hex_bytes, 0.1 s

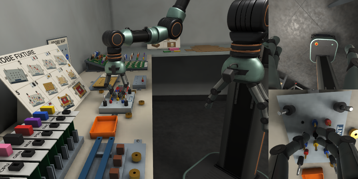R -90 296 771, 0 100 0, 100 0 -9, 12, tips 0 -15 145, 12 14 147, -12 14 147. L 249 234 425, 0 100 0, -61 0 79, 126, tips 0 75 145, 12 -74 147, -12 -74 147. Base. Camera 348, -2 35 94, 100 5 0

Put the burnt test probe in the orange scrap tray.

7FE7FF824800800800E4E800800800800800800800800800800800800800800800000800800800800800800800800800800800800
